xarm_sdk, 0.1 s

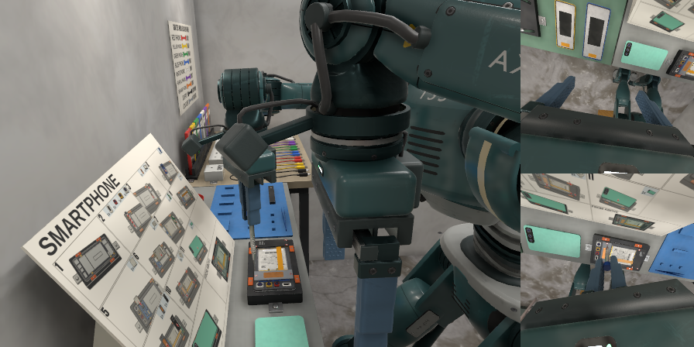R 391 20 972, 0 0 -100, 42 -91 0, 13. L 301 315 1051, 0 0 -100, 0 -100 0, 110. Base. Camera 368 562 1248, 1 -94 -35, -100 1 -5
right.set_servo_cartesian([391.2, 20.2, 972.0, -179.9, 0.1, 24.6])
right.set_gripper_position(98)
left.set_servo_cartesian([300.6, 315.2, 1051.0, 180.0, 0.0, 0.0])
left.set_gripper_position(850)
base.move(0.0, 0.0, 0.0)

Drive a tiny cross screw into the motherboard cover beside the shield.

right.set_servo_cartesian([391.5, 20.6, 968.4, -179.9, 0.1, 53.8])
right.set_gripper_position(1)
